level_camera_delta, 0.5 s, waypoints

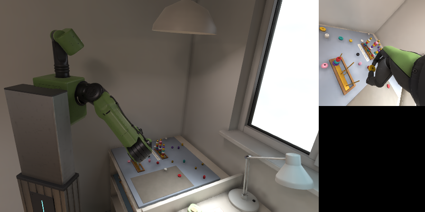R -42 726 1102, 15 99 -1, 53 -7 85, 9, tips 18 29 106, 18 63 108, 7 44 67, -10 41 59. Base. Camera 1624, 2 33 94, 100 -7 0

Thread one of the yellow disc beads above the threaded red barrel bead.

R429496556506503512497t500502499i501496499m500500500r500500500 B500500500
